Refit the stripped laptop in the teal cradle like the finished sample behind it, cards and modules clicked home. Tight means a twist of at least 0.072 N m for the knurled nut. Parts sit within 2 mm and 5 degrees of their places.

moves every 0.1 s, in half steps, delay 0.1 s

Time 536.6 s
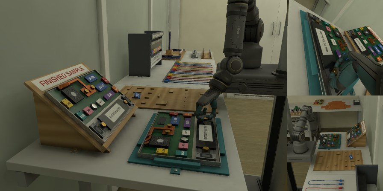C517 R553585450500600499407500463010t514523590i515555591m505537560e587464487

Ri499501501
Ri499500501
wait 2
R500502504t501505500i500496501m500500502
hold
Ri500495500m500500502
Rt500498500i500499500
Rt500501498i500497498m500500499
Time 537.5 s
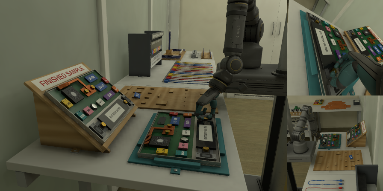C517 R553585450500600499407500463005t515527591i515551592m505536562e587464487

Rt500502498
Rt501504498i501496498m500500498
Rt501504499i501496499
Rt501505499i501495499m500500498
Rt501506498i501494498
Rt500505498i500495498
Rt500502499i500499499m500500501
Rt500499500i500501500
Rt500498500i500502500
Rt500497500i500502500
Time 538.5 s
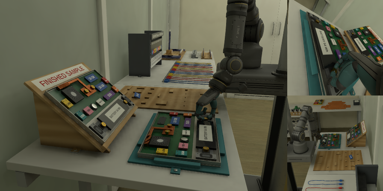C517 R553585450500600499407500463005t515526590i515551591m505536560e586464487

Rt500497500i500503500
Rt500499500
Ri500503500
R498500500
hold
Ri500503501
R498498500
R498496500
Ri499504502
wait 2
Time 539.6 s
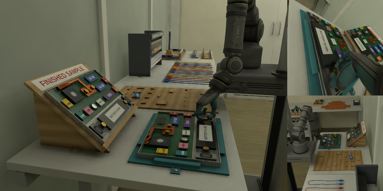C517 R553585451500600499407500463009t515524590i515554591m505537560e586464487

hold
R496498496t500504501i500497501m500500502
Ri500496501
Ri500496500m500500502
Rt500501499i500498499
Rt502512493i503489492m500500499
Rt503522486i505480485m500500497
